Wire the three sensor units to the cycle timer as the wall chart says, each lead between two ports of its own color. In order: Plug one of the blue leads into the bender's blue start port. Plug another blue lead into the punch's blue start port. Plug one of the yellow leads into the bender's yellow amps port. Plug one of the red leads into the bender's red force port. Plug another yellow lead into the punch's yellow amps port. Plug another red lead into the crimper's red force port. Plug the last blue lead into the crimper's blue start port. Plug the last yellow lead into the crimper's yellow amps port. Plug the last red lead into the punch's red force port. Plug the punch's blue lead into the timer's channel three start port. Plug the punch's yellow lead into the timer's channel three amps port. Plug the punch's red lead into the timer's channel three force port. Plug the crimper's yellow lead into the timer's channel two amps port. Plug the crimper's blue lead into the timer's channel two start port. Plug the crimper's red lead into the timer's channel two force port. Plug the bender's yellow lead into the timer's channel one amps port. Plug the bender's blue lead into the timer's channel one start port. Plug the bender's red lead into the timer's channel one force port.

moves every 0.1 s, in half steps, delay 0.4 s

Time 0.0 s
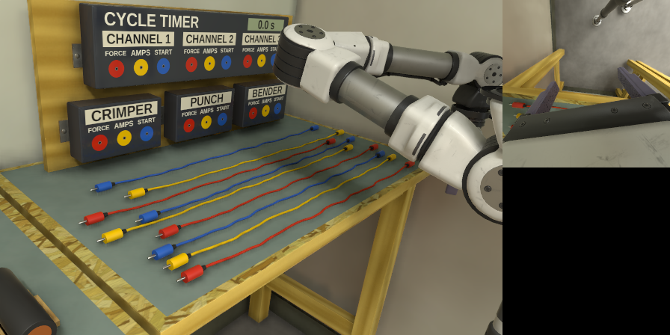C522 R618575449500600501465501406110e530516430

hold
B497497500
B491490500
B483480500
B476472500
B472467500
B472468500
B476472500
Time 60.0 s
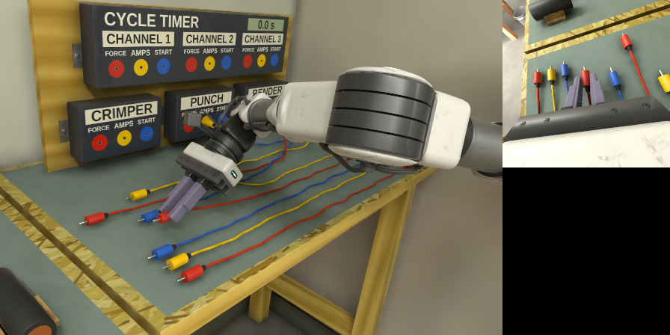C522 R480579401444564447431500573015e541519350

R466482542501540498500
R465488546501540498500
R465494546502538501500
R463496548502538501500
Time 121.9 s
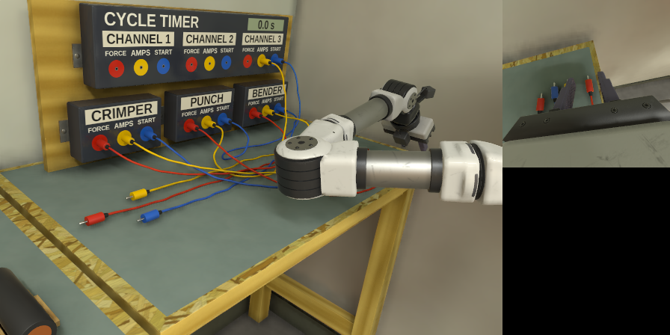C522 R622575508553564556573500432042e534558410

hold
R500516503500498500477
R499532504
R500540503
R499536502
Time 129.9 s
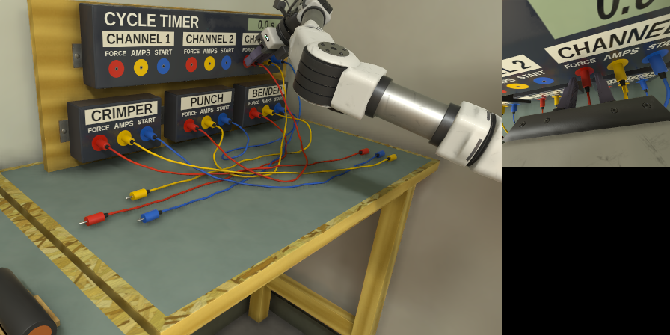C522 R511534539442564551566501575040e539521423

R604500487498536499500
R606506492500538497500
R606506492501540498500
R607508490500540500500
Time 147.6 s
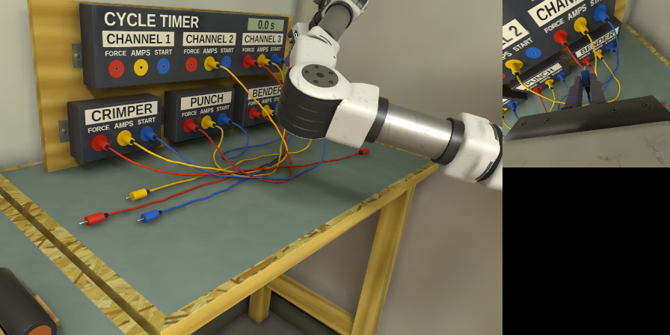C522 R532529516462565566587500550015e531528399

R441522525500478500500
R462516525
R481506518500496503500
R491502511
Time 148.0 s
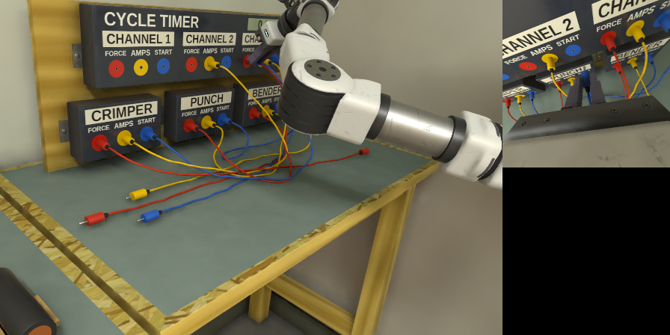C522 R509530515447564555572500569015e532526398

R498498506500500500500
hold
hold
hold
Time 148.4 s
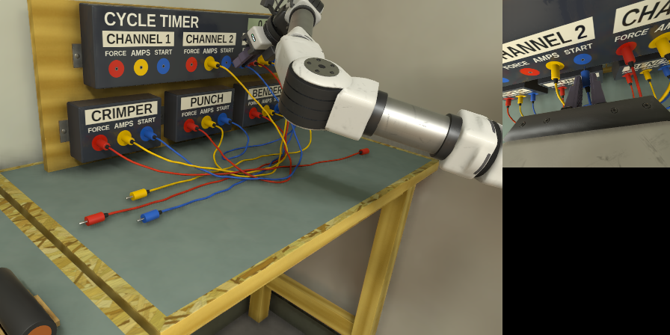C522 R502533519442564550566501575015e533526405

R496502502
R492504503
R490504505
R490502505
R489502506
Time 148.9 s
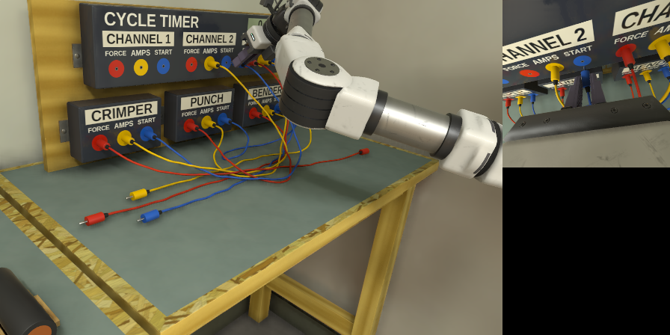C522 R501533520443564551567501575015e533526405

R488502511
R484500515
R480500520502500501500
R479500518
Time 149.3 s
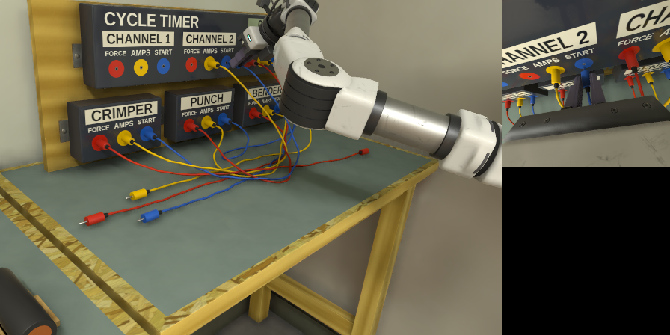C522 R499534520443564551566501575015e533527406

R481500515
R484500512502500504500
R488500511
R493500505
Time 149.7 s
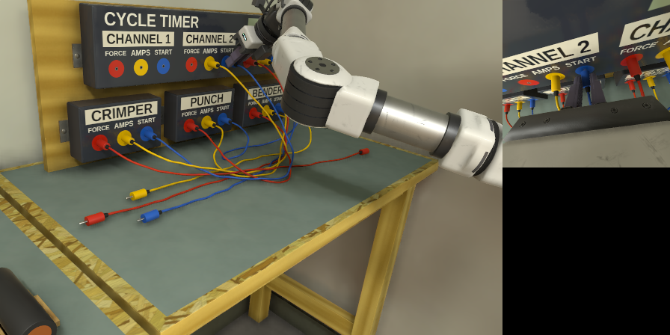C522 R497534523443565550566500575015e534527409

R498500499503500503500
R501500498
hold
R500500500
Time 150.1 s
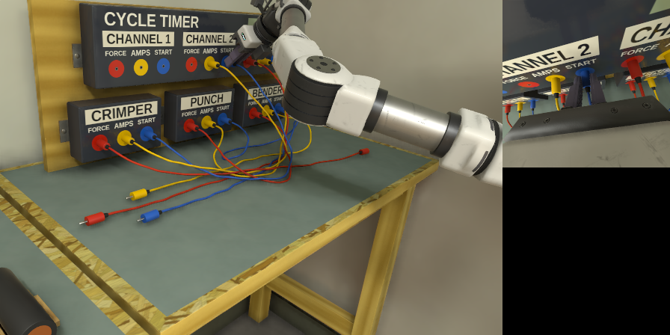C522 R496534524443565550566501575015e534526410

hold
R500500500500500500511
hold
hold
hold
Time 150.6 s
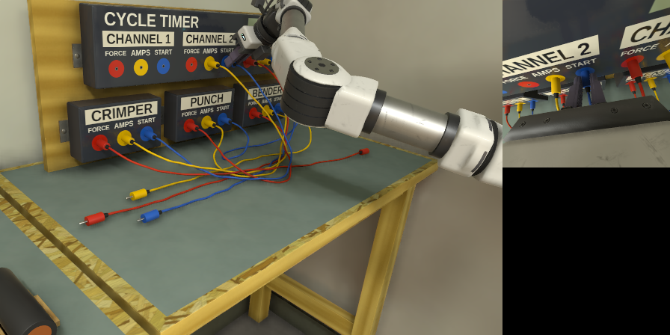C522 R496534523442564551567501575015e534527409

hold
hold
R503498497500500500516
R515488486
R534476474501502498500
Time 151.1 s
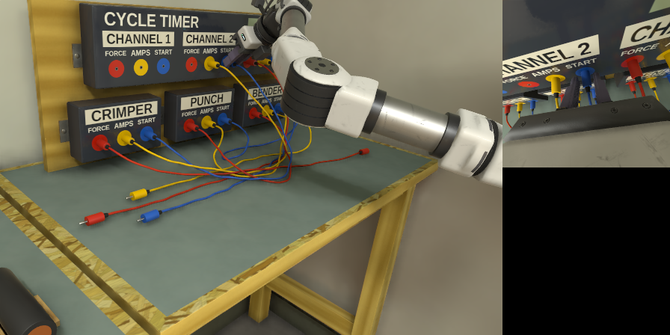C522 R496534523442564551567501575026e534527409

R559466466501508498500
R582466470500516500500
R594482489498524499500
R600498508498534499500
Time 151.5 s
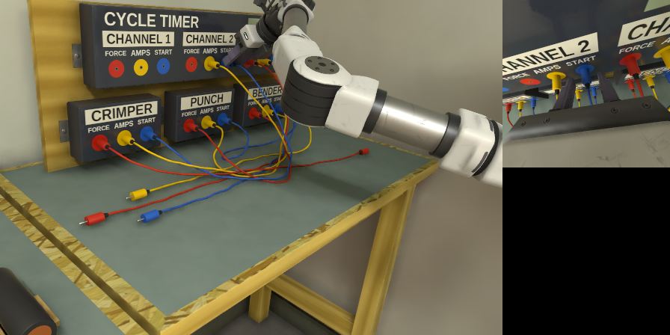C522 R498532522442564551567501575042e533526408

R602506517498538499500
R602506520501540498500e496526505
R603506519501540498500
R602506517500538497500
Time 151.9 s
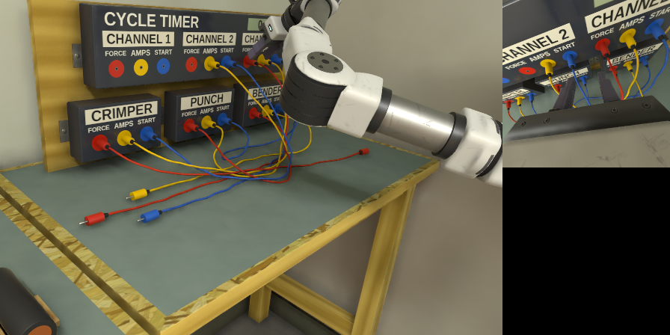C522 R516527517450564558576501565042e533524401

R602506517498538499500
R602506517500540500500
R600508516500540500500
R600508516501538498500
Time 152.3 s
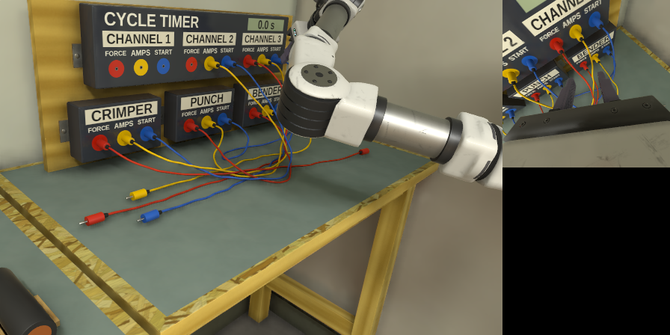C522 R538528521469564570592500540042e532528401

R596512512501538498500
R590518512500538500500
R581526510498538499500
R574534509498538499500
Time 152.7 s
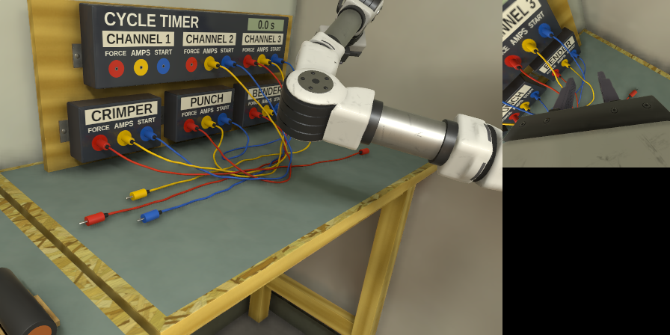C522 R560530524490564576599501512042e532531405

R564546506500538500500
R556554503501538498500e505560518
R544564501500538497500
R535574499498538499500
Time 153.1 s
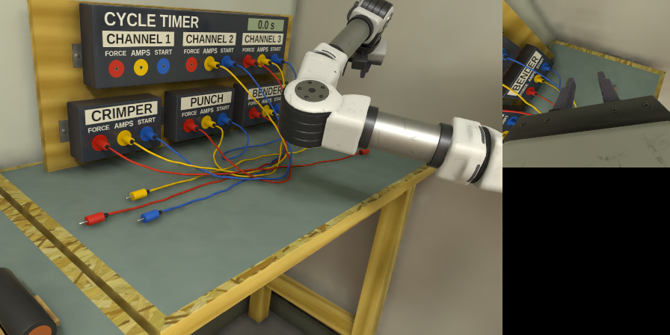C522 R579534527512564575599500484042e533536411

R527584497500540500500
R520590496500540500500
R515594495500538500500
R515590495500536500500
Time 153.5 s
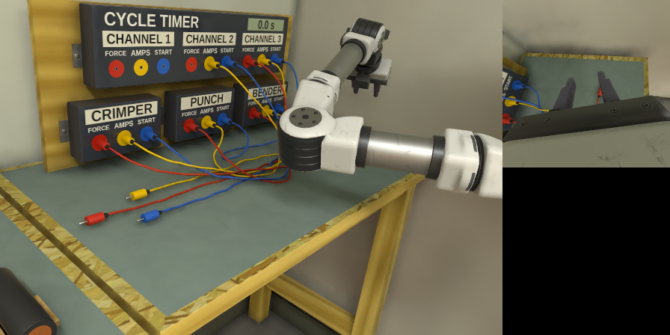C522 R590547527533564569590500457042e534547414

R512574495500528500500
R507556495500520500500
R501534498
R500516500
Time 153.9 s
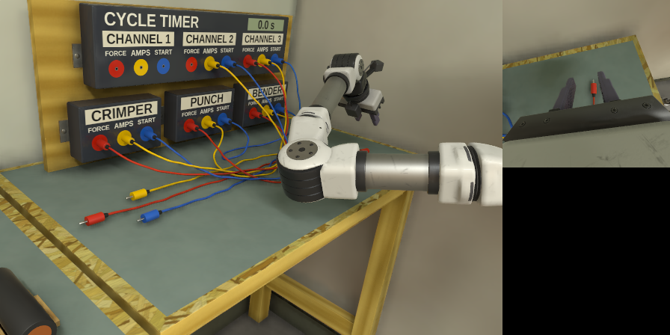C522 R594566527551564557574500433042e536562415

R500506500
hold
hold
hold
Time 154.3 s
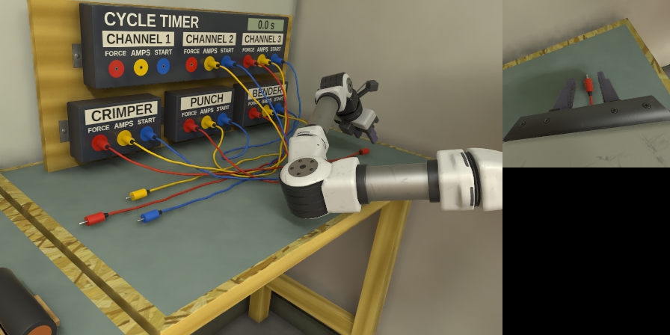C522 R595576526558564550565500424042e539570415

hold
R499514502500500500486
R499528502
R499534502497502500500
R500532500e508522499
R501528498500500500500e507522495
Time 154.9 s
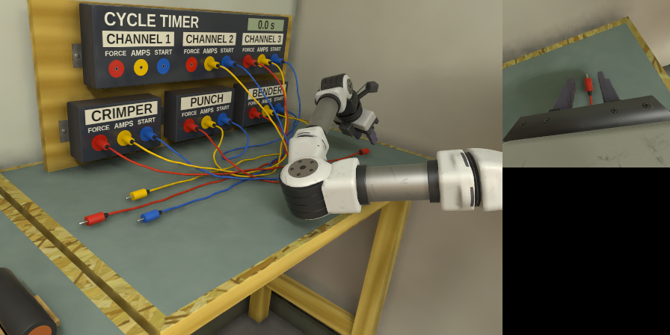C522 R595577526558564550565500424042e539570415

R501524498
hold
R500504500
hold
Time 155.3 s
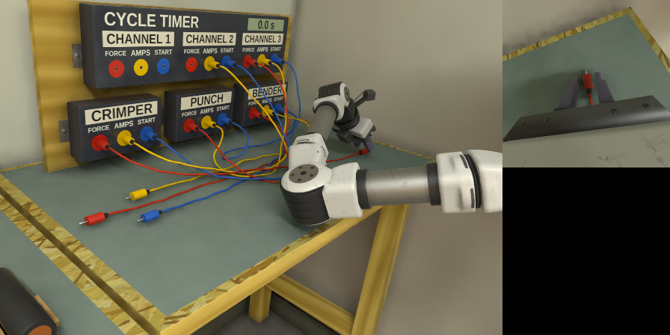C522 R594583527558565549565500424028e540573415

R500502500500500500472
hold
hold
hold
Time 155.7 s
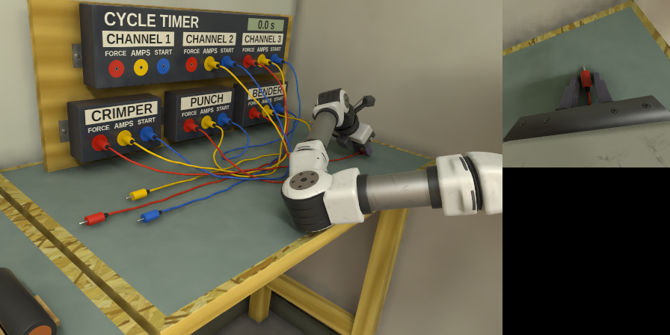C522 R594586527558565550565500424028e540575414

hold
hold
R500488500
R498466499498498499500
R496436502500490500500
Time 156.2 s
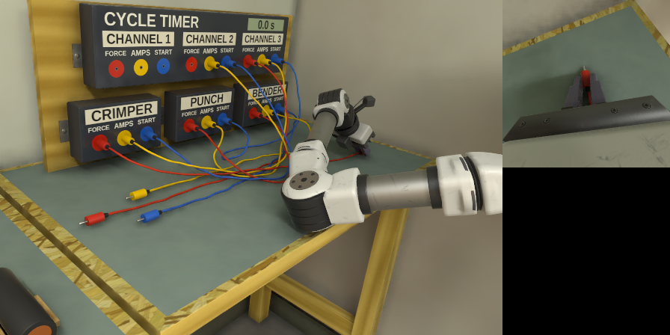C522 R594586527558565550565501424015e540575414

R492412503500478500500
R486398504500470500500
R483394504500468500500
R482392503501468498500
R480394501501466498500e489428501
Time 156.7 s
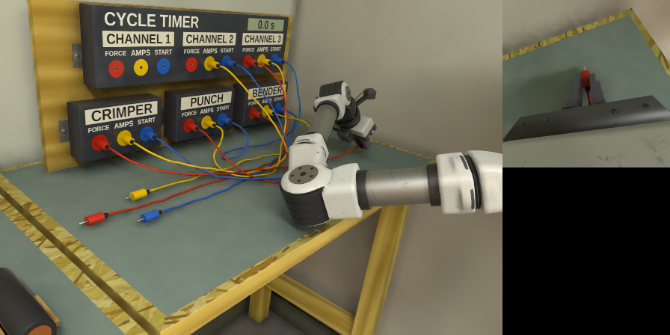C522 R594579526556565551567500426015e539571414

R470400498502464501500e491430498
R458410493502464501500
R444424485500462500500
R431438479500462500500
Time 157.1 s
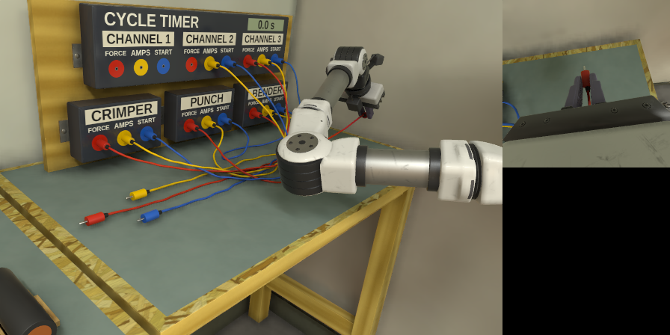C522 R591557527543565563582500443015e535556414

R417454473500464500500
R404470470500464500500
R397484466500464500500
R394492463500466500500
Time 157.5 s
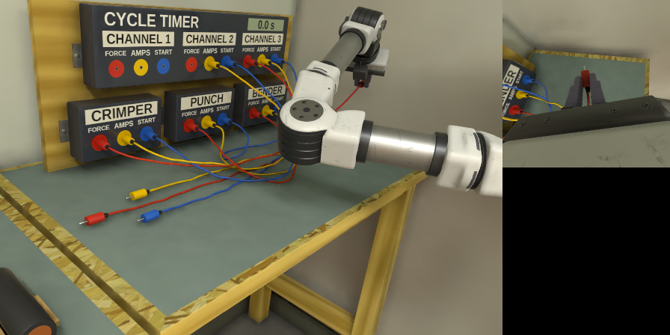C522 R583537525525565572595500468015e533542411

R393496462499466502500
R391496460499466502500
R391498460500466500500e499498456
R392498459500466500500e499504459
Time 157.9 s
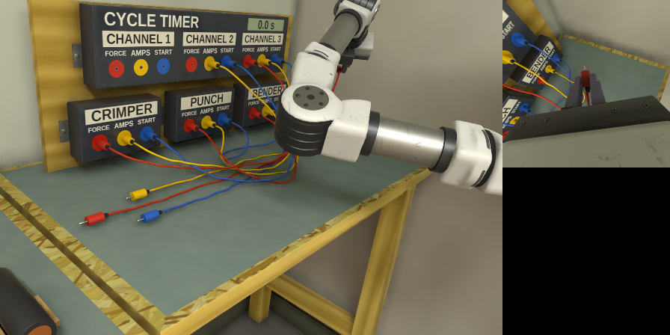C522 R563530519505564576600500494015e531536401

R392498459500466503500
R392498459500466503500
R395498459500466500500
R394498457500466500500
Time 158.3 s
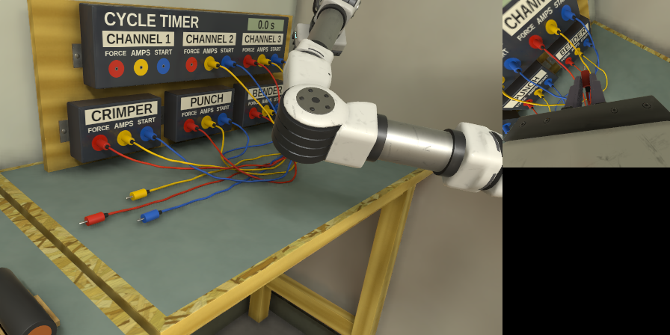C522 R540529510485565575598500519015e530535389

R394498457499468502500
R394498457499466502500
R399506470499466502500
R407520493500468500500
